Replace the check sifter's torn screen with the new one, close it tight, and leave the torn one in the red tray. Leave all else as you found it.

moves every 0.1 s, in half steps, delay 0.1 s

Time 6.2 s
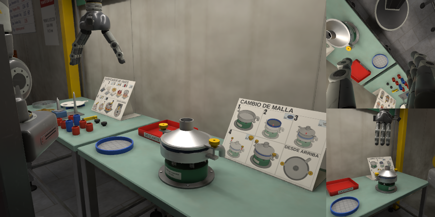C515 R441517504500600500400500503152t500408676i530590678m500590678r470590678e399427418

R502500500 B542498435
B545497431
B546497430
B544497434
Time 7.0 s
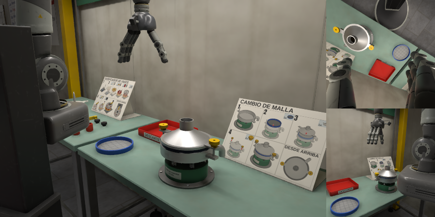C515 R484517514500600500408500539152t500408676i530590678m500590678r470590678e412427449

hold
R495498498
hold
hold
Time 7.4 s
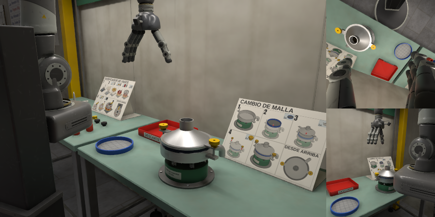C515 R485517514500600500408500540152t500408676i530590678m500590678r470590678e413427450

hold
E490501
E466504
E433508
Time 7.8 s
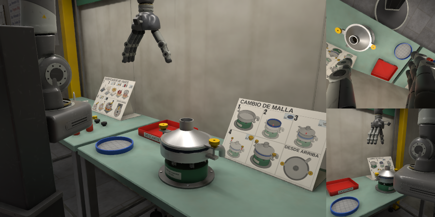C515 R485517514500600500408500540152t500408676i530590678m500590678r470590678e413427450

E402511
E380514
E373514
E382513
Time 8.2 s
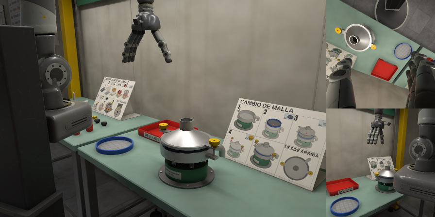C515 R485517514500600500408500540152t500408676i530590678m500590678r470590678e413427450

E406511
E441507
hold
hold
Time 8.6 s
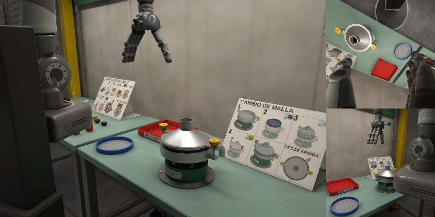C515 R485517514500600500408500540152t500408676i530590678m500590678r470590678e413427450

hold
hold
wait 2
R506504495500516500500t500503500i500497500m500497500r500497500
R512510489500536500500t500511500i500489500m500489500r500489500
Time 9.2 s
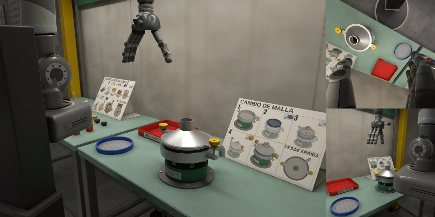C515 R485517514500600500409500541152t500408676i530590678m500590678r470590678e413427450

R520516483500556500500t500511500i500488500m500488500r500488500
R528520479500572500500t500510499i500489499m500489499r500489499
R529524476500582500500t500508499i500490499m500490499r500490499
R532524472500588500500t500507500i500489500m500489500r500489500
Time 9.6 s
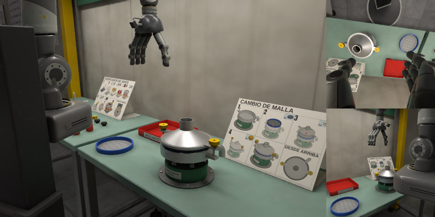C515 R490521510500600500438500578133t500420676i530576678m500576678r470576678e415427451

R532524472500588500500t500506500i500488500m500488500r500488500
R531524474500588500500t500507500i500487500m500487500r500487500
R531524474500588500500t500508500i500488500m500488500r500488500
R531524474501588498500t500508499i500488500m500488500r500488500
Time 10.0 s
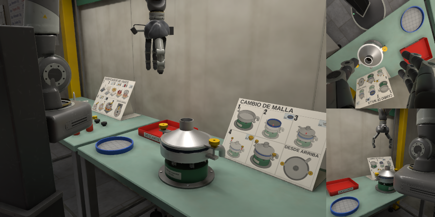C515 R497527505499600500502500600111t500428676i530561678m500561678r470561678e419428454

R531524474501588498500t500509499i500488500m500488500r500488500
R531524474500588500500t500510499i500488500m500488500r500488500
R531524474500588500500t500510500i500488500m500488500r500488500
R531524474500588500500t500511500i500488500m500488500r500488500
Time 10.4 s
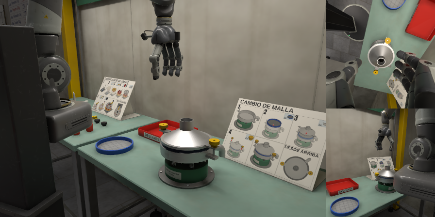C515 R504532499499600500565501576087t500437676i530548678m500548678r470548678e423428456

R532524472501588498500t500511500i500490500m500490500r500490500
R532524472499588497500t500511500i500495500m500495500r500495500
R531524474500590500500t500512500i500496500m500496500r500496500
R531524476500588500500t500512500i500498500m500498500r500498500
